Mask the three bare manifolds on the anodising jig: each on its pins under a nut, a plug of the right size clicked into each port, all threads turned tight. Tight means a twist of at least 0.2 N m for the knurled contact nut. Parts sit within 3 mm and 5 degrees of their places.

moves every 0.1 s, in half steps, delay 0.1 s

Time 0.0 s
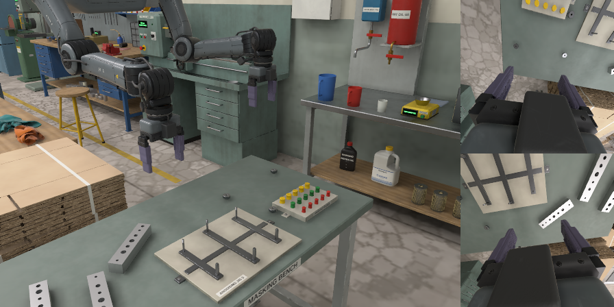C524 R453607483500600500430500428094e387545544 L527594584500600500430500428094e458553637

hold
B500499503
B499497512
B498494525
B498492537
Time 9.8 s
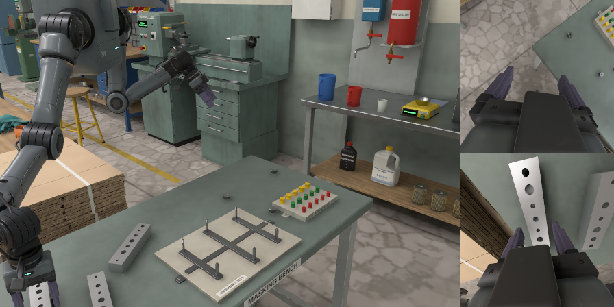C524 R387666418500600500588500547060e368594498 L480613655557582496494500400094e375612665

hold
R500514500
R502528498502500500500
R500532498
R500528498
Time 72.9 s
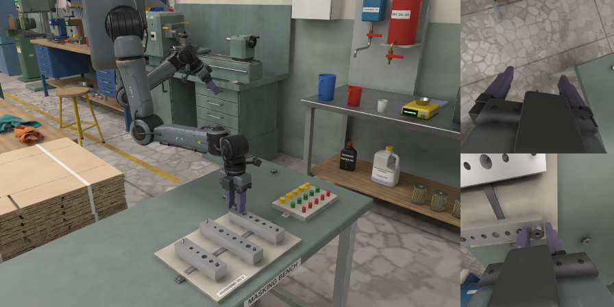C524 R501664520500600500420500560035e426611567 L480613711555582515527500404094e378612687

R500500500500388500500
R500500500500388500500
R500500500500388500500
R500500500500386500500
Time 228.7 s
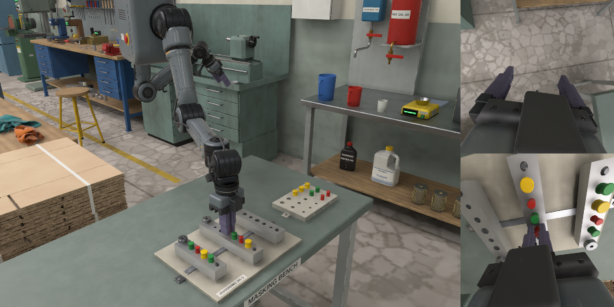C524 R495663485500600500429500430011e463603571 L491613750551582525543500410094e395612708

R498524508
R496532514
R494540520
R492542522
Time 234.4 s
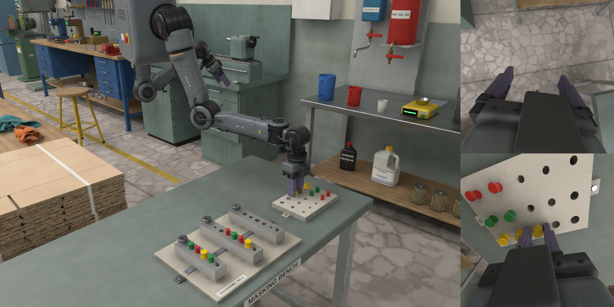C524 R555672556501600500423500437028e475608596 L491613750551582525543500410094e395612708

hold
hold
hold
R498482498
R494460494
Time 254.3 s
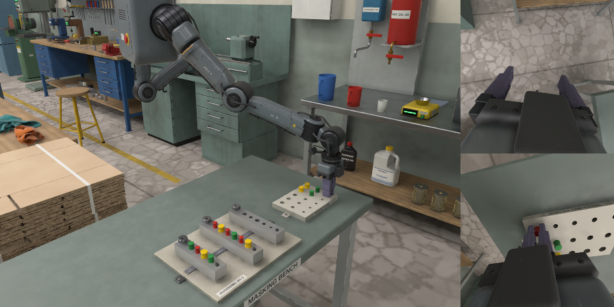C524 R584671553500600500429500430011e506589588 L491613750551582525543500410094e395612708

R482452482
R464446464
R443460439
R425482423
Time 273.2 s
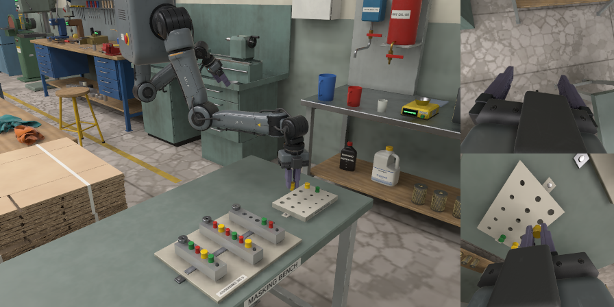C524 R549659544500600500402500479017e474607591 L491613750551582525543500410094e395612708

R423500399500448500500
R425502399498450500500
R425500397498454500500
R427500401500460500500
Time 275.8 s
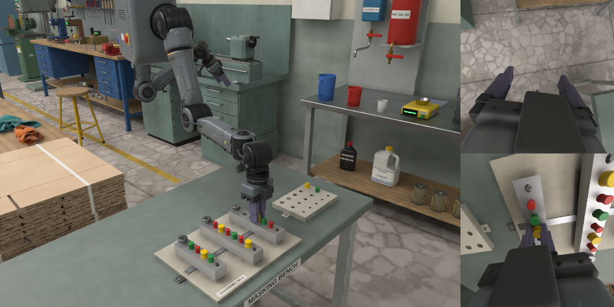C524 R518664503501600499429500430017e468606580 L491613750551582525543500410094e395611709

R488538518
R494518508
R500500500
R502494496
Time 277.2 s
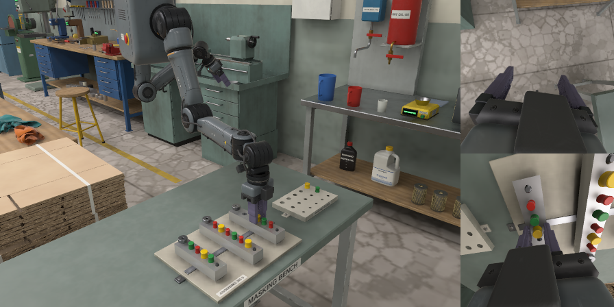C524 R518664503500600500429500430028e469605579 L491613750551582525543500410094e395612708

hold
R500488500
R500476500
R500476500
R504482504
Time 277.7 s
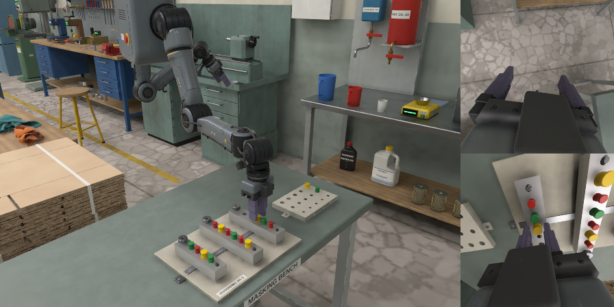C524 R518661503500600500429500430028e468605579 L491613750551582525543500410094e395612708

R516490518
R534496532500500500496
R555500555
R575500573
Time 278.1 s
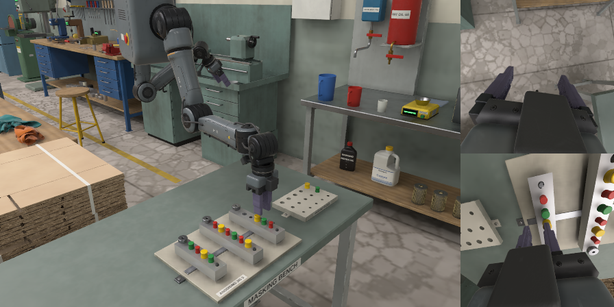C524 R523659508500600500429500430028e469606581 L491613750551582525543500410094e395612708

R585500585
R587500587
R587500585
R587500585
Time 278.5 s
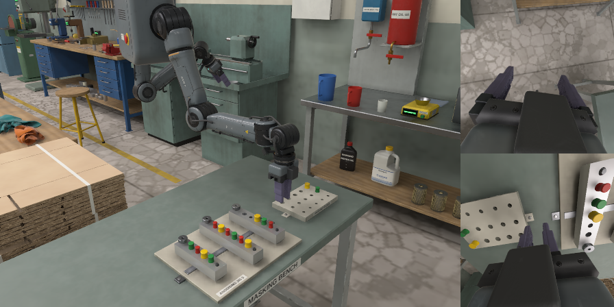C524 R542659527500600500429500430024e473606585 L491613750551582525543500410094e395612709

R587500585
R587500585
R587500585
R583500581
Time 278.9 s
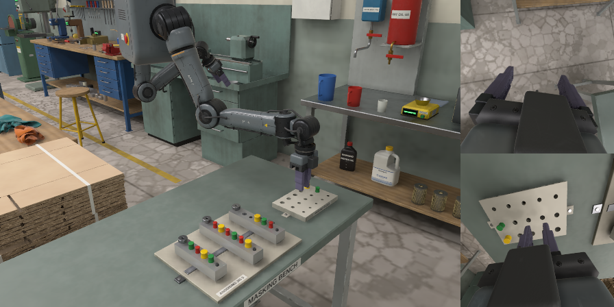C524 R562659546500600500429500430024e481604589 L491613750551582525543500410094e395612709

R569508567
R551516551
R530526532
R514532516
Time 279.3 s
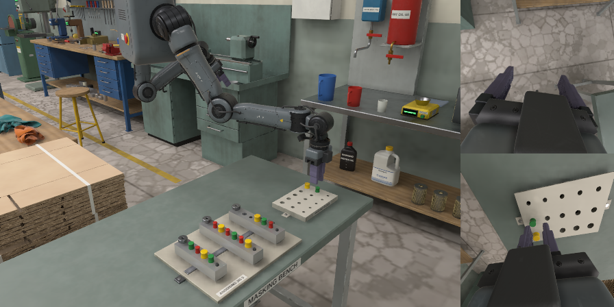C524 R576662560500600500429500430024e491600592 L491613750551582525543500410094e395612709

R504526504
R500514500
R500506500
hold
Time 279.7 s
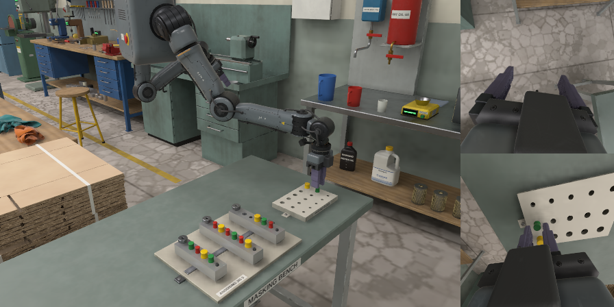C524 R577666561500600500429500430024e494599594 L491613750551582525543500410094e395612708

hold
hold
R500514500
R500530500
R502526500
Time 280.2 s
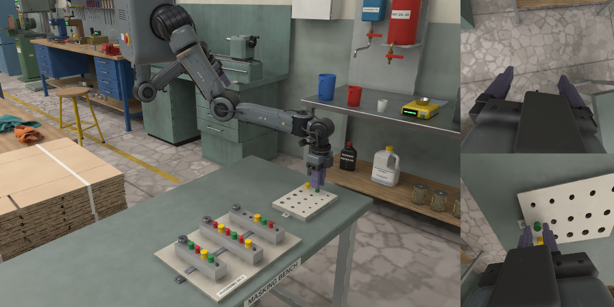C524 R577668561500600500429500430024e494599594 L491613750551582525543500410094e395612708

R502514500
R500506500
hold
hold
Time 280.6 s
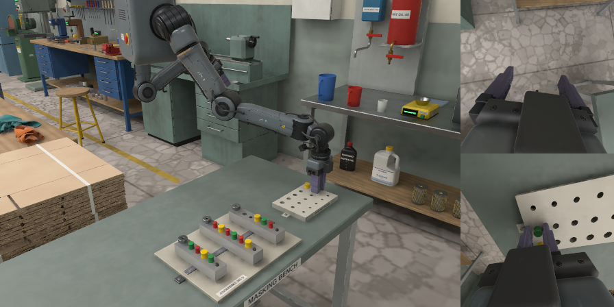C524 R577672561500600500429500430024e495598594 L491613750551582525543500410094e395612708

R500500500500500500476
hold
hold
hold
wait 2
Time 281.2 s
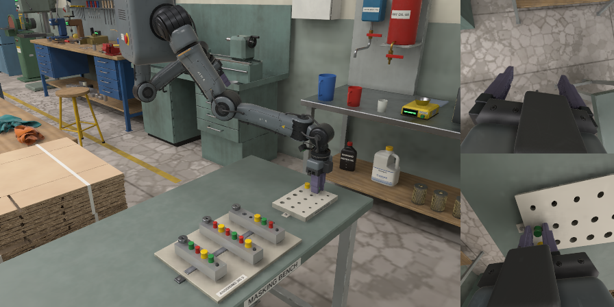C524 R577672561500600500429500430015e495598594 L491613750551582525543500410094e395612708

hold
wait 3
R500484500
R496464496
R480450484
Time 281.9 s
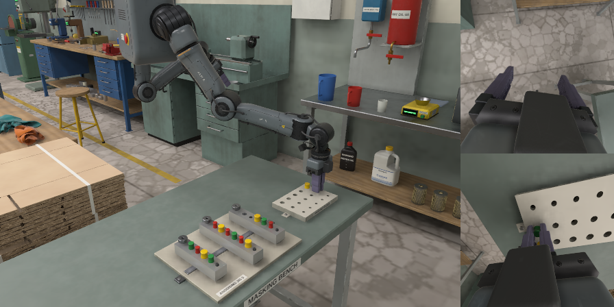C524 R577670561500600500429500430014e494599594 L491613750551582525543500410094e395612708

R460444468
R435460447
R417480429
R407494423
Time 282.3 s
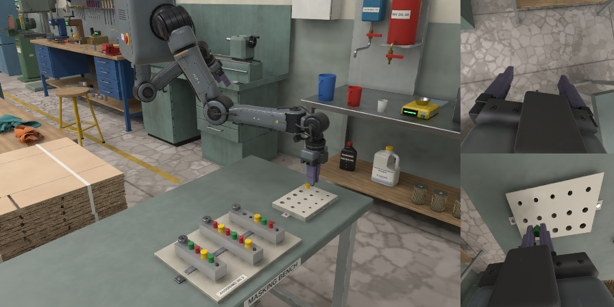C524 R568660554501600500429500430014e486603592 L491613750551582525543500410094e395612708

R405500421
R407502421
R407500421
R405500421
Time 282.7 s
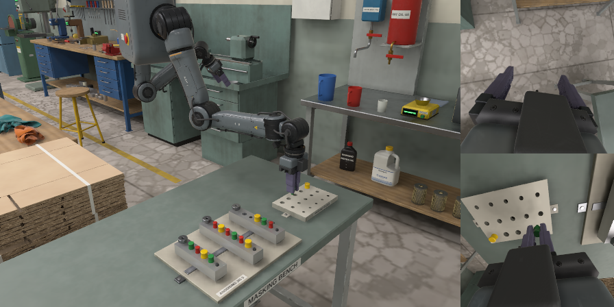C524 R547659536500600500429501430014e474607589 L491613750551582525543500410094e395612708

R405500421
R409502423
R413500425
R427500437
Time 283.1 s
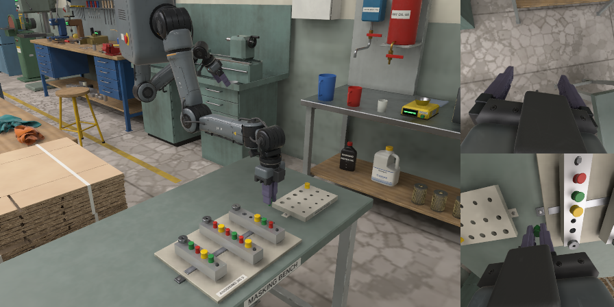C524 R526659519500600500429500430014e467608587 L491613750551582525543500410094e395612708

R445500453
R468502474
R486502488
R496504498
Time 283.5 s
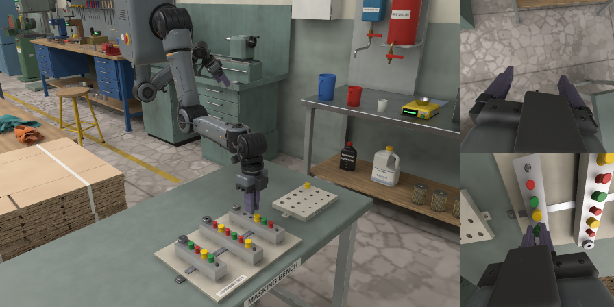C524 R513659508500600500429500430014e464608584 L491613750551582525543500410094e395612708

R500506500
R502506500
R502504500
hold
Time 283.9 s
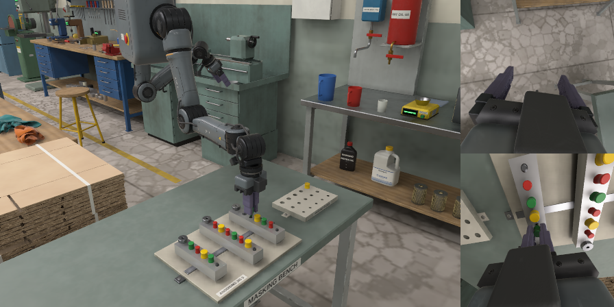C524 R513660508500600500429500430014e464608584 L491613750551582525543500410094e395612708

hold
hold
R500502502
R498506502
R498510502
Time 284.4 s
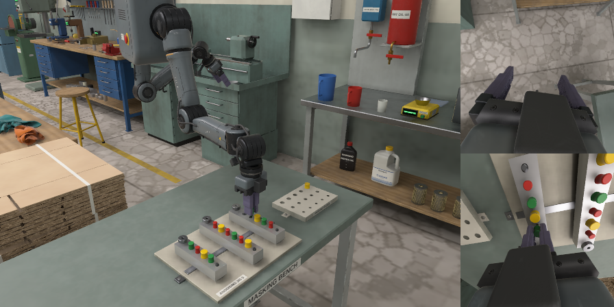C524 R513661508500600500429500430014e464608584 L491613750551582525543500410094e395612708

R500510500
R500508500
hold
hold
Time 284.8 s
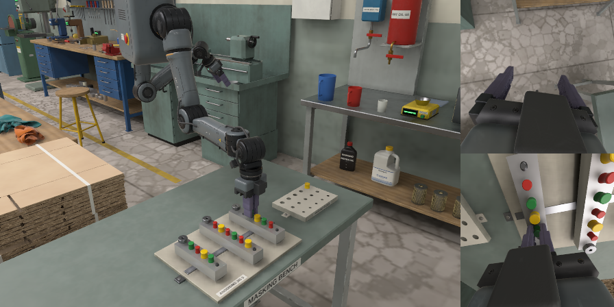C524 R513663508500600500429500430014e464608585 L491613750551582525543500410094e395612708

hold
R500512502
R496524506
R492530512
R488540518
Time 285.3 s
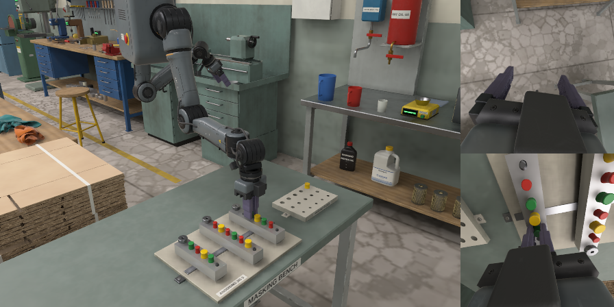C524 R513664508500600500429500430014e464608585 L491613750551582525543500410094e395612708

R488544520
R490538518
R496518510
R500498500
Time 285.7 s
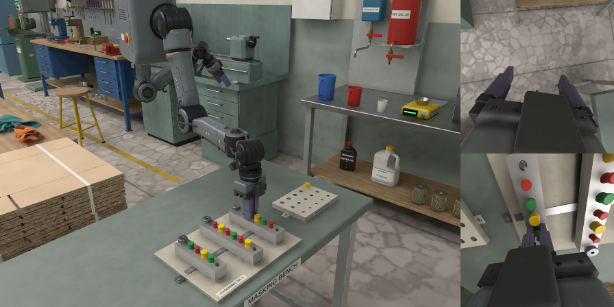C524 R513664508501600498429500430014e463608586 L492613750551582525543500410094e394611709

R502494498
hold
hold
hold
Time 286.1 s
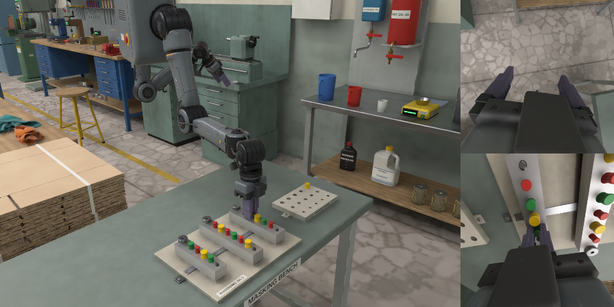C524 R513664508500600500429500430014e464608585 L491613750551582525543500410094e395612708

R502496500500500500511
R500498500
R500500500
hold
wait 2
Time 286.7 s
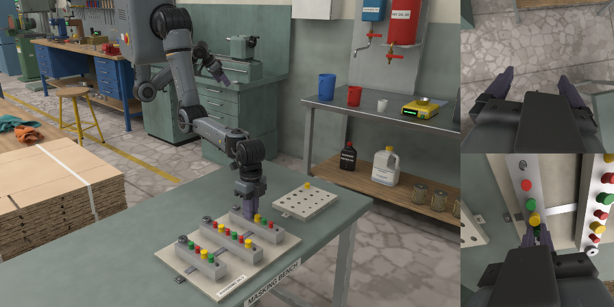C524 R513664508500600500429500430021e464608585 L491613750551582525543500410094e395612708

hold
hold
R500488500
R500476502
R500476502
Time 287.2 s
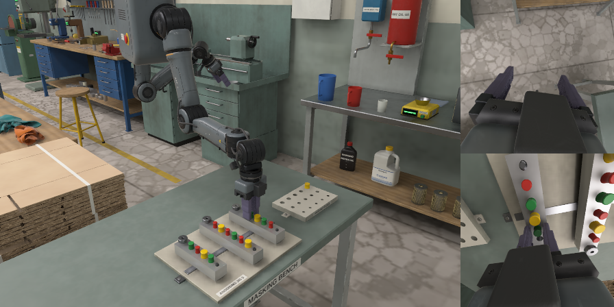C524 R513663508500600500429500430025e464608585 L491613750551582525543500410094e395612708

R506482506500500500503
R522490524
R540496544
R559500565
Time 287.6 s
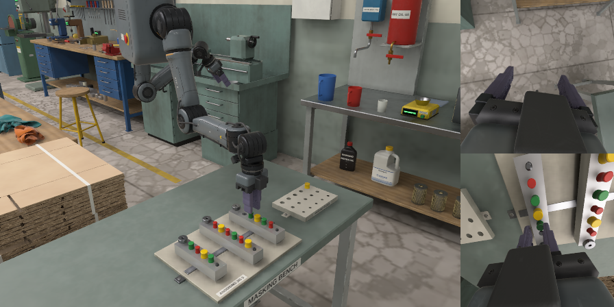C524 R515659510500600500429500430025e464608586 L491613750551582525543500410094e395612708

R575500579
R581500587
R579500589
R579500589
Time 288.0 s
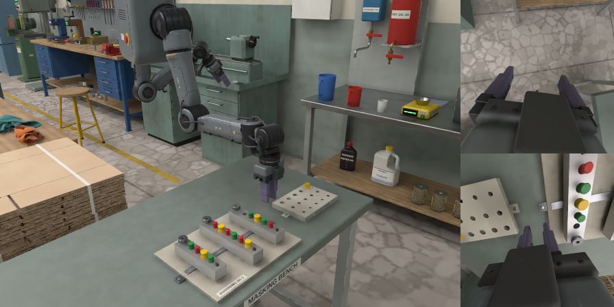C524 R530659527500600500429500430028e465609590 L491613750551582525543500410094e395612709

R581500587
R583500587
R581500587
R579500585
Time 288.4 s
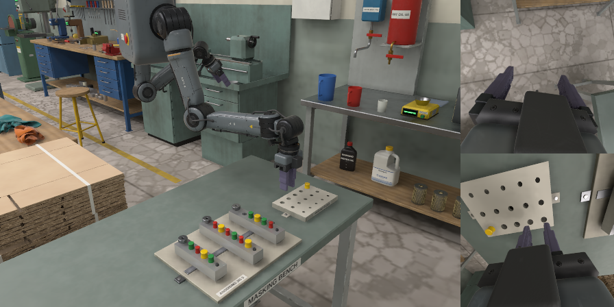C524 R548659547500600499429499430028e471608592 L491613750551582525543500410094e395612709

R575502581
R561508567
R545518551
R526528530
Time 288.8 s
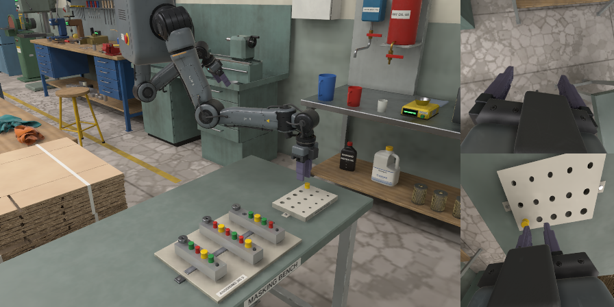C524 R565660564500600499429499430028e480606595 L491613750551582525543500410094e395612709

R512530514
R504524504
R502514502
hold
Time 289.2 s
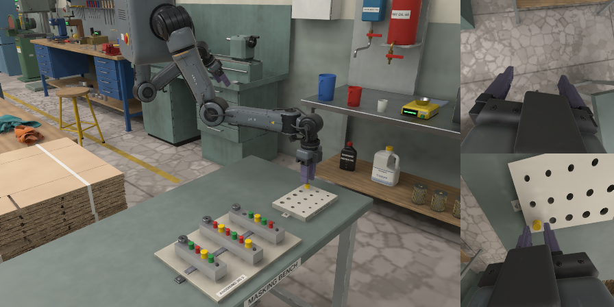C524 R569666569500600500429500430028e484605597 L491613750551582525543500410094e395612708

hold
R498500498
hold
hold
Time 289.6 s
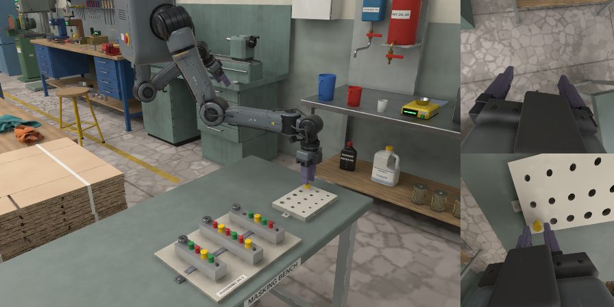C524 R569666569500600500429500430028e484605598 L491613750551582525543500410094e395612708

hold
R500514500
R500528500
R500526500
